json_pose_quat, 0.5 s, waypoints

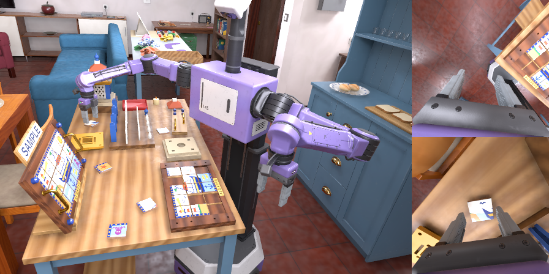R 363 -674 40, 0 0 -100, -90 -44 0, 67. L 339 420 192, 0 0 -100, -4 -100 0, 67. Base. Camera 979 725 733, -65 -59 -48, -70 71 6
{"right": {"position": [0.363, -0.674, 0.040], "rotation": [0.000, 0.849, -0.528, -0.002], "gripper": 0.067}, "left": {"position": [0.339, 0.420, 0.192], "rotation": [0.000, 1.000, -0.021, -0.002], "gripper": 0.067}, "base": [0.000, 0.000, 0.000]}

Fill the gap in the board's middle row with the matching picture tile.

{"right": {"position": [0.362, -0.675, 0.027], "rotation": [0.000, 0.847, -0.532, -0.001]}}
